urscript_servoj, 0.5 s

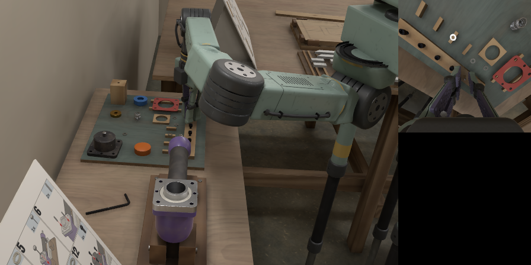R joints -19 104 83 123 75 88 57, 507 -279 45, 0 0 -100, 31 -95 0, 16. Torso joints 583. Camera 898 758 666, -32 -79 -52, -94 34 6
servoj([-0.3248, 1.8108, 1.4438, 2.1470, 1.3027, 1.5444, 0.9889])
rq_move(221)
set_torso([0.583])

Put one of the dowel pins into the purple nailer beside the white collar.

rq_move(255)
